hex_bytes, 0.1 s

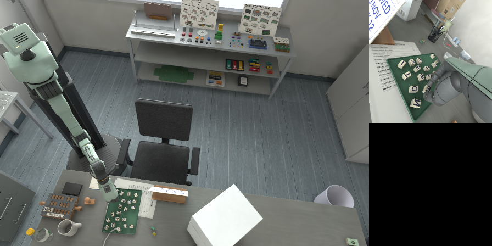R -362 1453 380, -1 100 -1, 44 0 -90, 7, tips 19 37 148, 21 73 150, 9 52 80, -13 49 71. Base. Camera 1500, 4 84 55, 100 -5 0

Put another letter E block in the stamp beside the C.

76F7E67157FF80D842FFF8008008008008008008008008008008077EB800800800
